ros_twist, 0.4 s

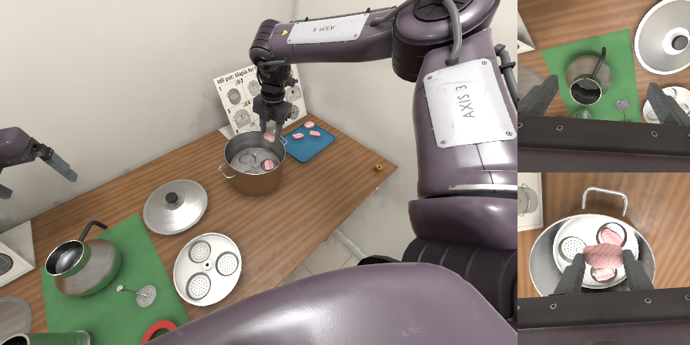R 593 -248 184, 0 0 -100, -83 -55 0, 46. L 516 323 282, 0 0 -100, 0 -100 0, 110. Base. Camera 127 -26 623, 58 -22 -79, -36 -93 0

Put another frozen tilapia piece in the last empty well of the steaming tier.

right_twist: {linear: {x: 0.056, y: 0.116, z: 0.000}, angular: {x: -0.01, y: -0.02, z: 1.91}}
right_gripper: {position: 0.036}
left_twist: {linear: {x: 0.000, y: 0.001, z: 0.000}, angular: {x: 0.00, y: 0.00, z: 0.00}}
left_gripper: {position: 0.110}
cmd_vel: {linear: {x: 0.000, y: 0.000}, angular: {z: 0.000}}
